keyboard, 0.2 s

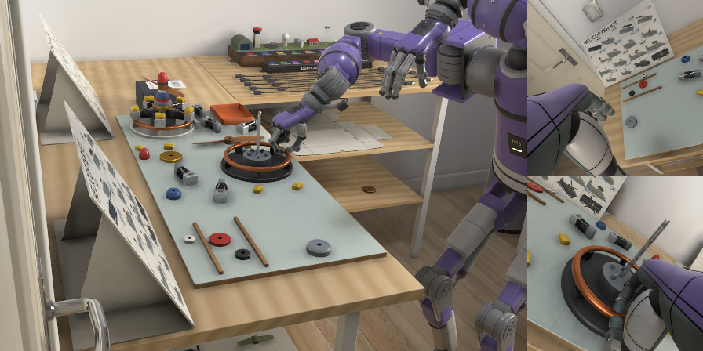R 88 640 1494, -12 99 -9, -93 -14 -34, 0, tips 17 37 105, 19 55 108, 7 45 63, -10 43 56. L 309 364 1235, 0 100 0, 79 0 62, 96, tips 15 12 123, 21 -106 124, 4 -106 125, -13 -107 122. Base. Camera 675, 2 43 90, 100 -6 0

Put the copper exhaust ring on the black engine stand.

R> f2
